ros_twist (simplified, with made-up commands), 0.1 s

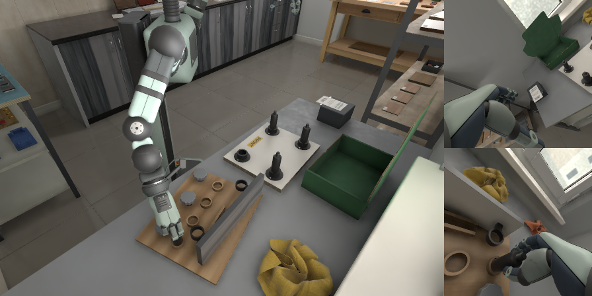R 198 -746 79, 0 1 -100, 53 -85 0, 21, tips 13 21 104, 20 56 105, 5 54 105, -9 34 52. L 491 42 423, 0 1 -100, -91 41 1, 81, tips 13 10 103, 18 -89 104, 3 -89 105, -11 -90 102. Base. Camera 358 -1107 669, -7 76 -65, 100 9 0

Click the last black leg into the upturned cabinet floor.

right_twist: {linear: {x: 0.004, y: 0.003, z: 0.078}, angular: {x: -0.03, y: -0.04, z: 0.09}}
right_gripper: {position: 0.007}
right_thumb: {thumb_x: 0.000, thumb_y: 0.000, thumb_z: 0.000}
right_index: {index_x: 0.000, index_y: 0.000, index_z: 0.000}
right_middle: {middle_x: 0.000, middle_y: 0.000, middle_z: 0.000}
right_ring: {ring_x: 0.000, ring_y: 0.000, ring_z: -0.010}
left_twist: {linear: {x: 0.000, y: -0.003, z: 0.000}, angular: {x: 0.00, y: 0.00, z: 0.00}}
left_gripper: {position: 0.081}
left_thumb: {thumb_x: 0.000, thumb_y: 0.000, thumb_z: 0.000}
left_index: {index_x: 0.000, index_y: 0.000, index_z: 0.000}
left_middle: {middle_x: 0.000, middle_y: 0.000, middle_z: 0.000}
left_ring: {ring_x: 0.000, ring_y: 0.000, ring_z: 0.000}
cmd_vel: {linear: {x: 0.000, y: 0.000}, angular: {z: 0.00}}
